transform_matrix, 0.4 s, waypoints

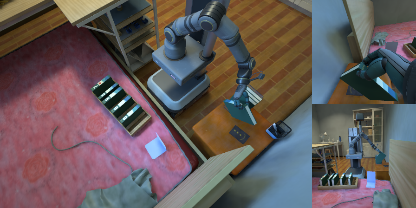R 47 527 352, 6 81 -59, 98 -16 -13, 16, tips 12 25 104, 17 53 105, 4 54 105. Base. Camera 555 509 1135, -20 -35 -92, -77 64 -8
matrix: 0.196 0.979 0.057 0.047 0.569 -0.161 0.806 0.527 0.799 -0.125 -0.589 0.352; gripper: 0.016; thumb: 0.012 0.025 0.104; index: 0.017 0.053 0.105; middle: 0.004 0.054 0.105
base: 0.000 0.000 0.000

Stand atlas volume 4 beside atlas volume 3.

matrix: 0.185 0.982 0.043 0.005 0.570 -0.143 0.809 0.570 0.801 -0.125 -0.586 0.322; gripper: 0.002; thumb: 0.017 0.050 0.094; index: 0.017 0.039 0.099; middle: 0.003 0.045 0.101
